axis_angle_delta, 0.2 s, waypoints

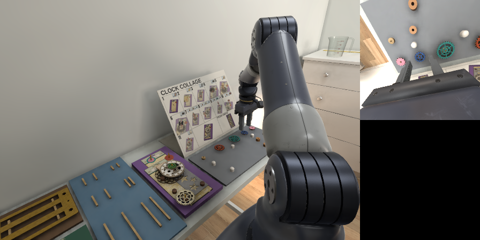R 462 -428 55, -1 0 -100, -1 100 0, 46. Base. Camera -15 310 537, 71 -54 -46, -63 -77 -7

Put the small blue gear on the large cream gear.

position: -0.1 0.0 -2.9; rotation: 0.32 0.00 -0.95 0.2
base: 0.0 0.0 0.0
